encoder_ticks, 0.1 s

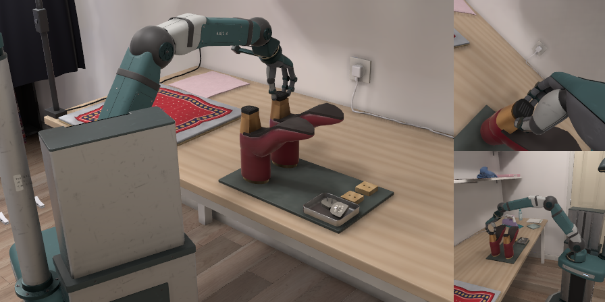R joints 71 28 74 40 0, 294 -618 230, 0 0 -100, 33 -94 0, 34, tips 16 21 125, 21 70 125, 4 70 126. Torso joints 491. Base. Camera -1144 278 852, 81 -40 -43, -46 -89 -4
2851,2366,2895,2507,2050,34,16,21,125,21,70,125,4,70,126,491,0,0,2048

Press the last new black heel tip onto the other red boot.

2851,2371,2904,2496,2049,19,19,57,112,21,48,119,4,58,122,490,0,0,2048
